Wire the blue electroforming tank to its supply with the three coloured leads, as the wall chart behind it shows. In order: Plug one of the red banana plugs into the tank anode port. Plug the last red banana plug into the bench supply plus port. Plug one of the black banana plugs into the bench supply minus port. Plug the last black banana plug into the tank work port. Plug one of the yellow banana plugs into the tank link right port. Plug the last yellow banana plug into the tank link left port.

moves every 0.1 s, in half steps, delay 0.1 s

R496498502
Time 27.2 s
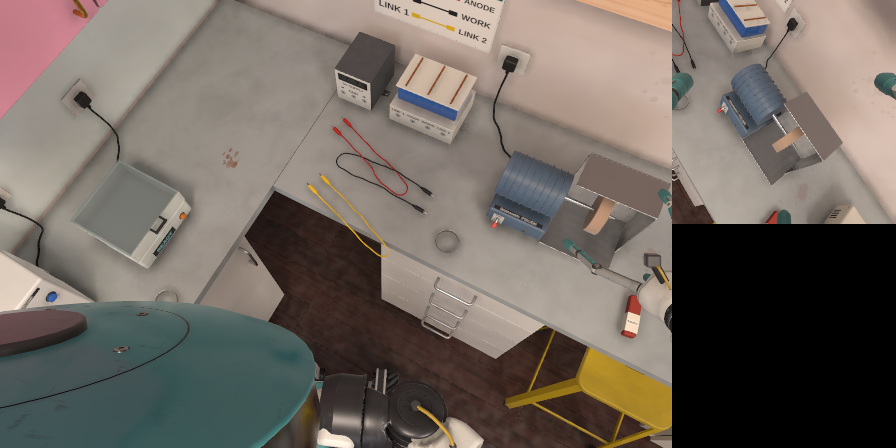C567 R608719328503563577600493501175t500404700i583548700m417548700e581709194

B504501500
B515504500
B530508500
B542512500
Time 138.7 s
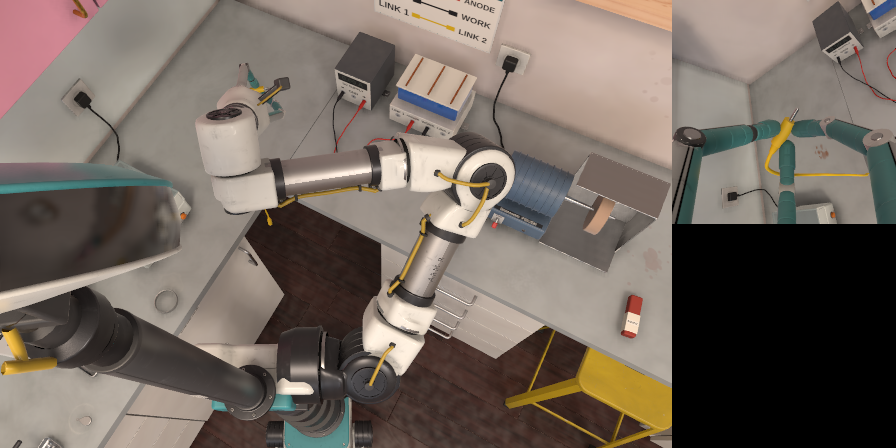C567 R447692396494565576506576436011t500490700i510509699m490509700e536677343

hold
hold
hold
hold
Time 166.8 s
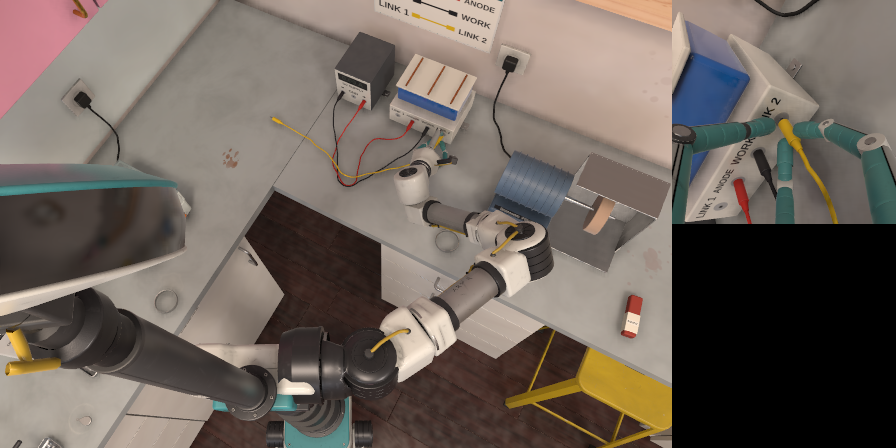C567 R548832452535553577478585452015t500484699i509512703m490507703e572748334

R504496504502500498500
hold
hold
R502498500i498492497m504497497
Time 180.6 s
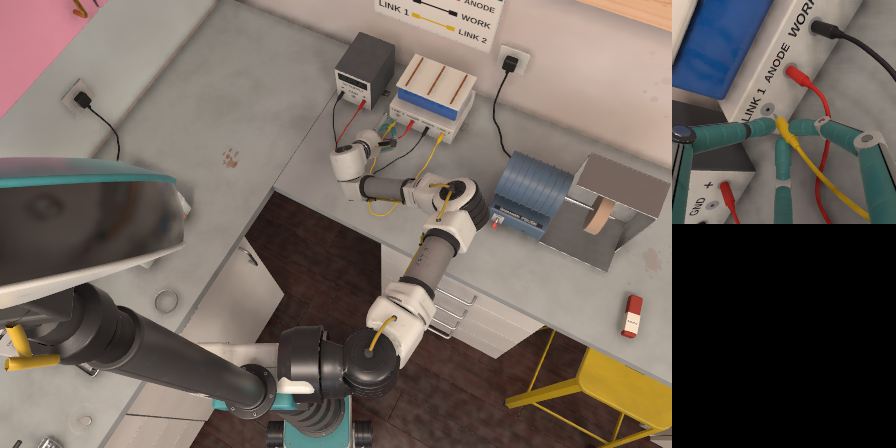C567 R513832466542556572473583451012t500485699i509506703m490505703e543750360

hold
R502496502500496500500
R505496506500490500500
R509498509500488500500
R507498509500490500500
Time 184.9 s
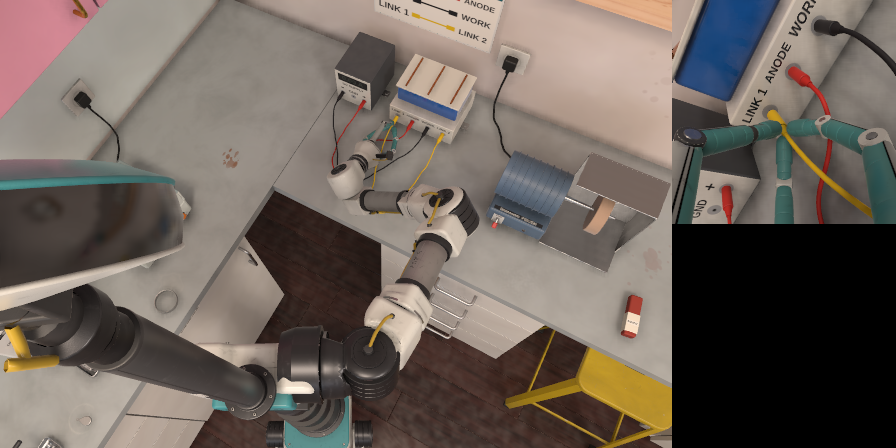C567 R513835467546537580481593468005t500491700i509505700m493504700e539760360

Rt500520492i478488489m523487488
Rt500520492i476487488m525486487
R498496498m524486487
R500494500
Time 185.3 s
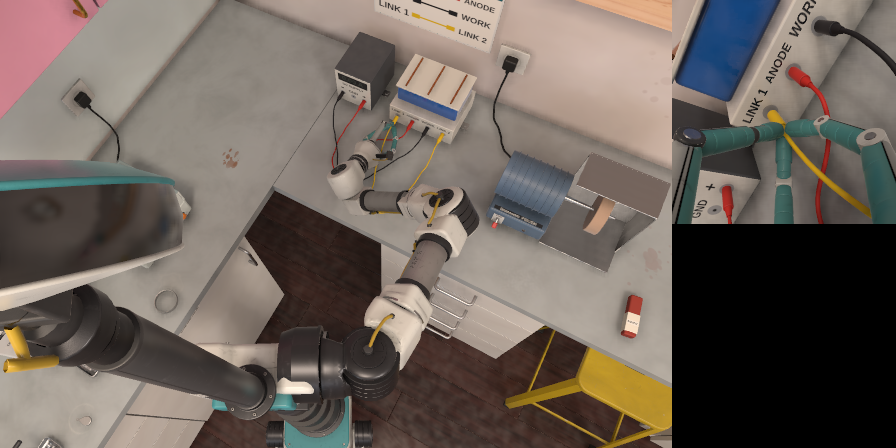C567 R513835467546537580481593468001t500494698i507504699m495503700e539760360

R502494502
R504494506
R507494509
R509494513
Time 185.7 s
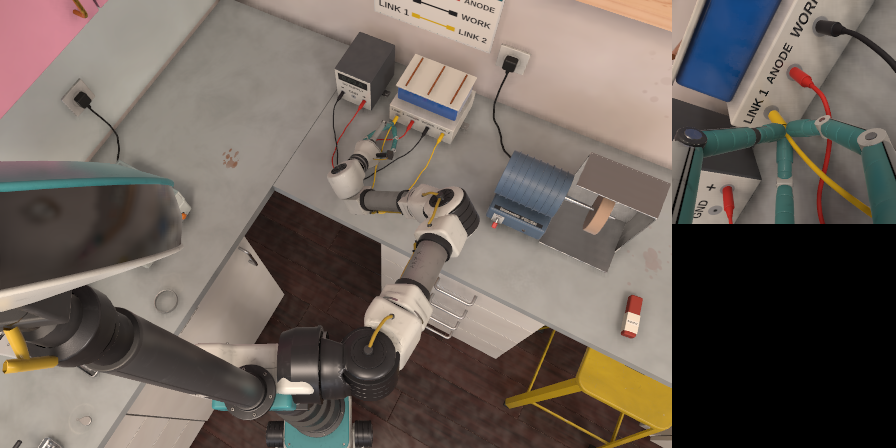C567 R513835467546538580481593468001t500495698i508505699m495504699e540760360

R511494515
R513496517
R517496517
R518496520
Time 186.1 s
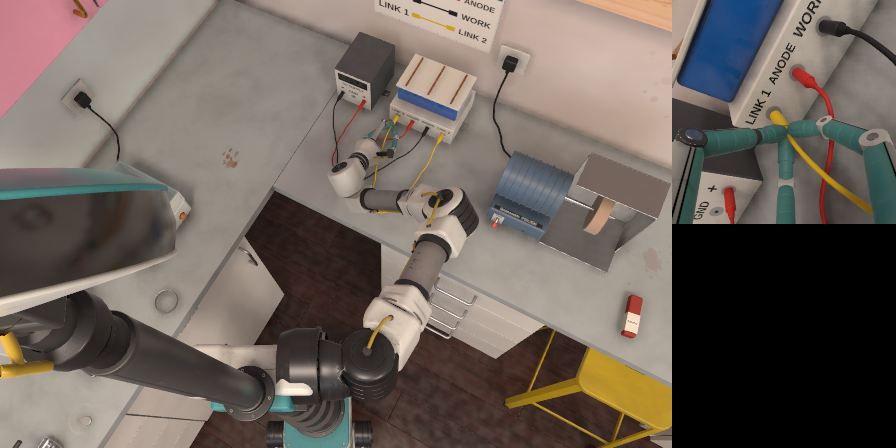C567 R514834468546538580481593467001t500497697i508506699m495505699e539760360

hold
hold
hold
R519496518
R518496520e496494504
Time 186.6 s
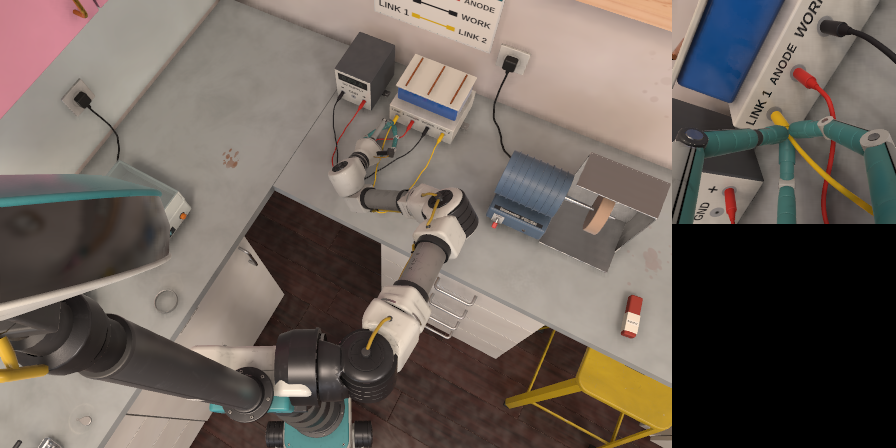C567 R514834469546538580481592467001t500498696i508507699m495506699e540760360

R520496520
R520498522
hold
hold
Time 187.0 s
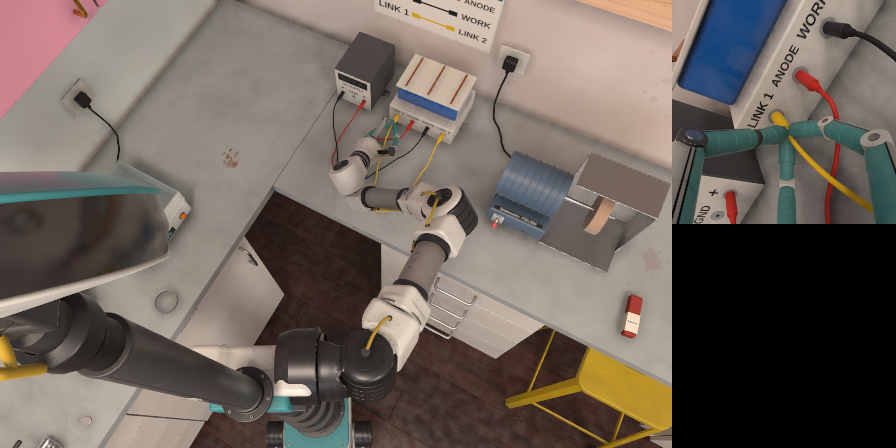C567 R514834469546538580481592467001t500498696i508507699m495506699e539759360

R509498507
R502498500
R496498496
R493498491
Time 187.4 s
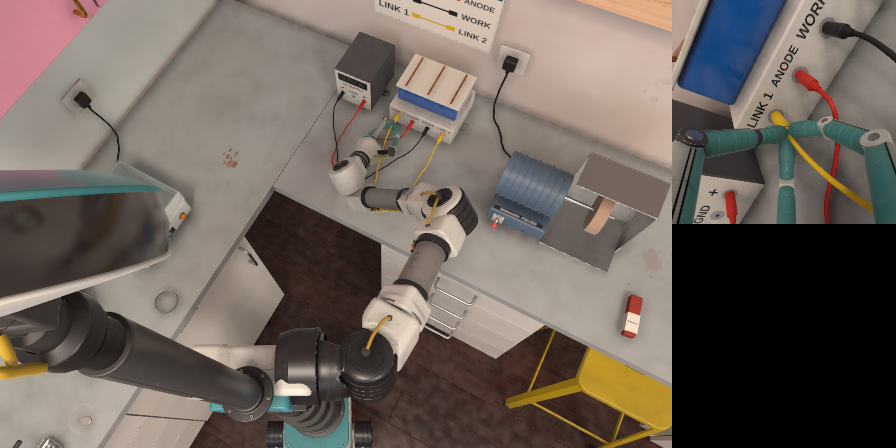C567 R514834469546538580481593467001t500497697i508506699m495506699e539759360

hold
R495496494
Rt500510497i482489493m516489492
Ri481489492m518488491
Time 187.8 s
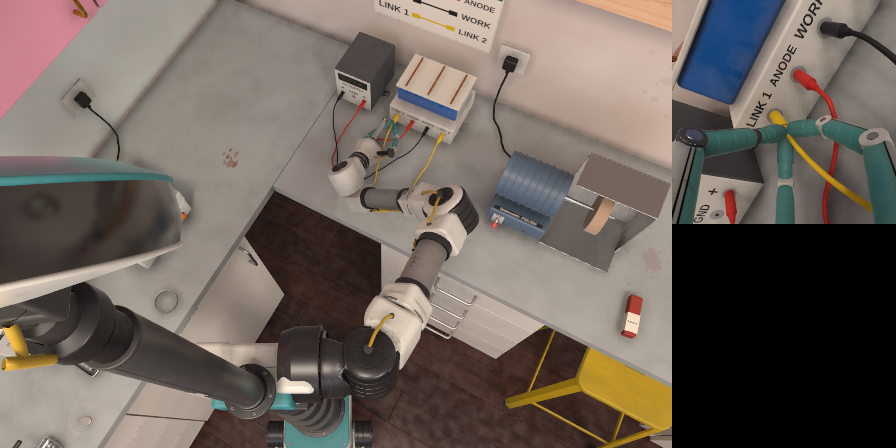C567 R514834469546538580481593468000t500497697i508505699m495504699e539759360

Rt500513495i479487490m520487490
Rt500513495i479488490m519488490
Rt500502498i489494494m509494494
Rt500482501i509506499m488506499
Rt500471502i523514500m474515500
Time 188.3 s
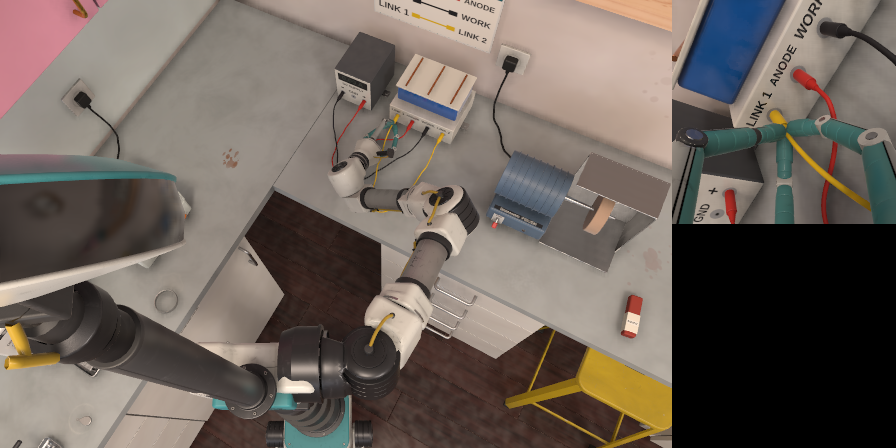C567 R514834469546537580481593468001t500496698i508505699m495503699e539759360

Rt500471502i526516501m472517502
Ri519511501m484509501
R498498498t500495500i510506500
Ri506504500
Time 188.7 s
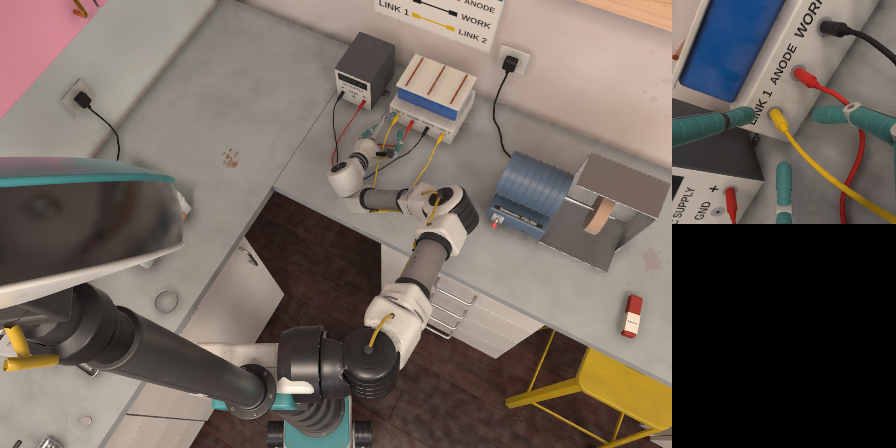C567 R513834468546538580481593468063t500462700i533519699m468519699e539759360

R498494496
R495474492496500502500i501501500
R491450485492500503500
R482426470489500507500i499500500
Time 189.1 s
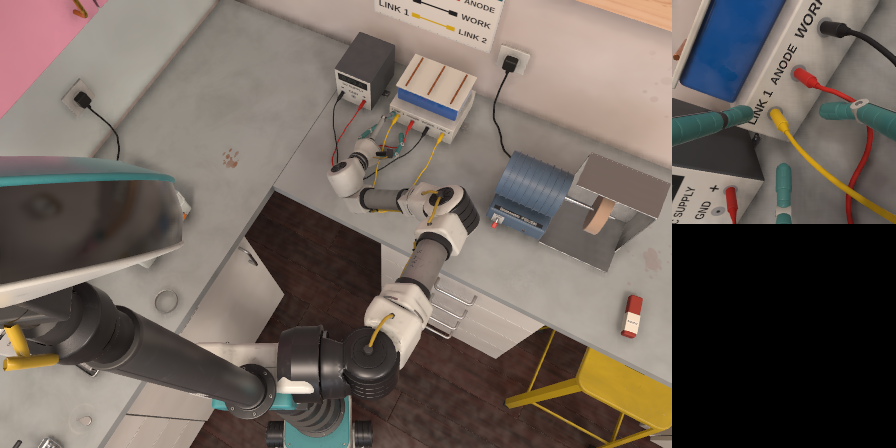C567 R513834468546538580481593468067t500462700i537521699m467519699e540758360

R474412454487500507500i497498500e537440491
R463406439487500507500i496498500e533440491
R459402431487502507500i497498500e529442490
R458404428487502507500e527446488
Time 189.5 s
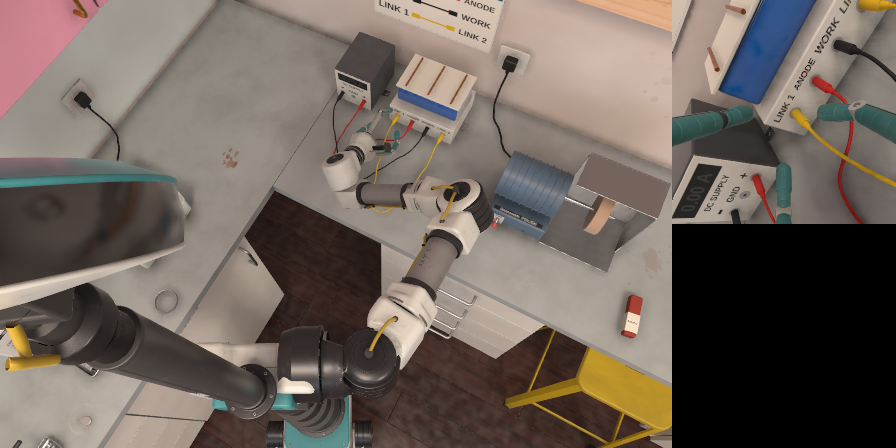C567 R510822462544545578477589461065t500462700i535521699m467519699e546748359

R456404428487500507500e519450491
R459412433490500505500e517454491
R463420441490502505500
R472438452492502503500
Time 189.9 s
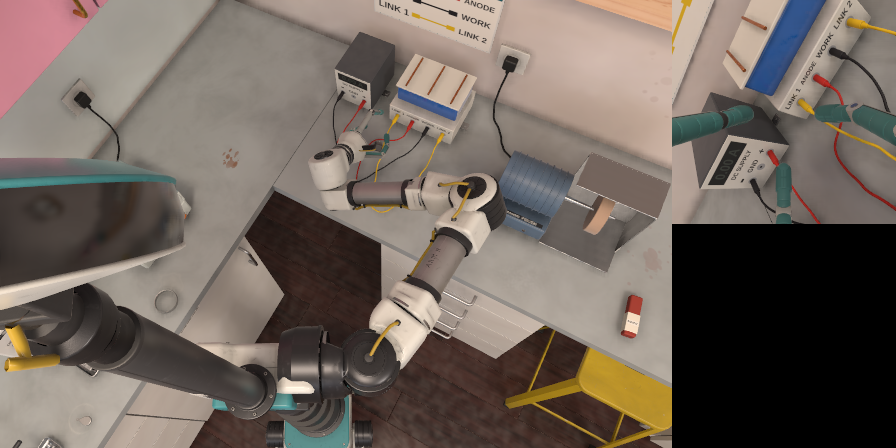C567 R502803448541553574473585454064t500462700i533519699m467519699e550739357

R479450464494502502500
R488472479
R493486489498500500500
R496496496
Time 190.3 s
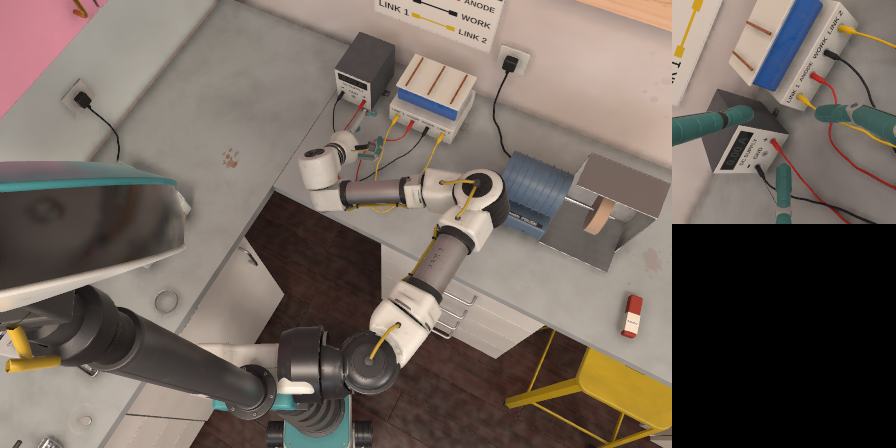C567 R498794441541557571471582451064t500462700i533519699m467519699e551734356

hold
hold
hold
hold
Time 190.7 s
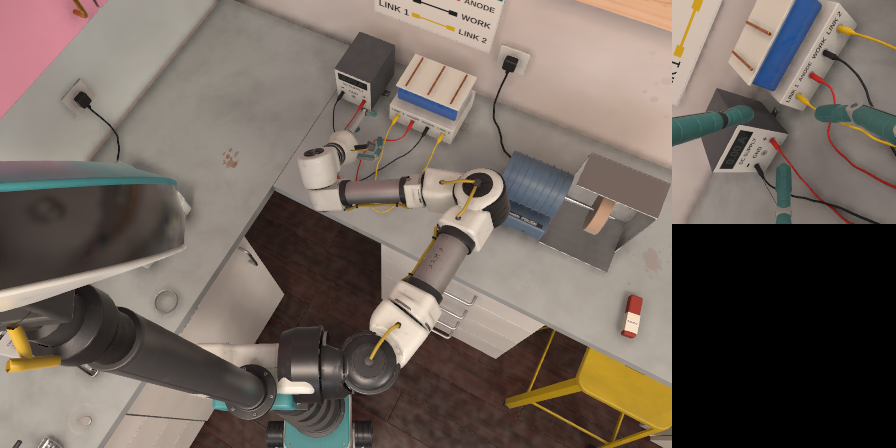C567 R498794440541557571471582450064t500462700i533519699m467519699e551734356

hold
hold
hold
hold
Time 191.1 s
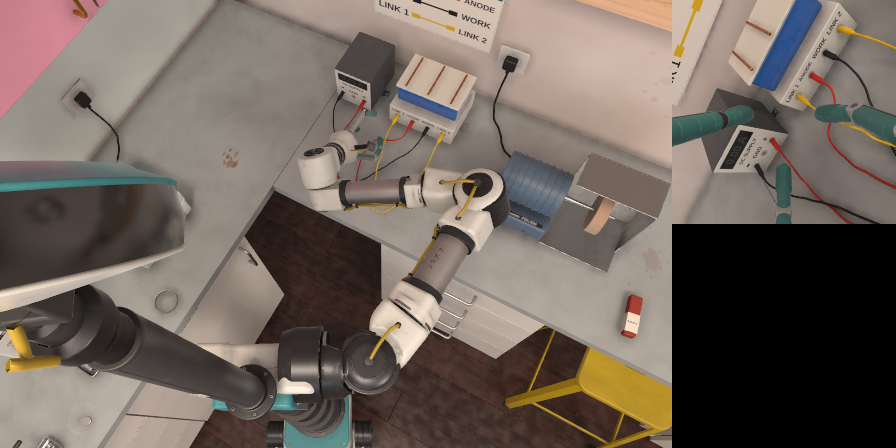C567 R498794440541557571471582450064t500462700i533519699m467519699e551734356

done
